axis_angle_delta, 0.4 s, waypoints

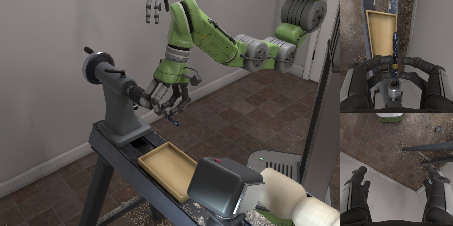R 645 77 1152, 0 0 -100, 0 100 0, 126, tips 18 -74 147, 18 74 147, -18 74 147, -18 -74 147. L 419 722 1123, 18 29 -94, 51 79 35, 13, tips 18 16 129, 18 -13 129, -18 -14 130, -18 14 129. Camera 168 1419 1649, 26 -77 -58, -96 -29 -4

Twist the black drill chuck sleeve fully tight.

right position: -0.1 0.1 0.0; rotation: 0.54 -0.83 0.14 0.1
left position: 0.1 -1.5 3.3; gripper: 5.8; thumb: 0.0 2.2 1.0; index: 0.0 -2.5 1.0; middle: 0.0 -2.5 1.0; ring: 0.0 2.4 1.0
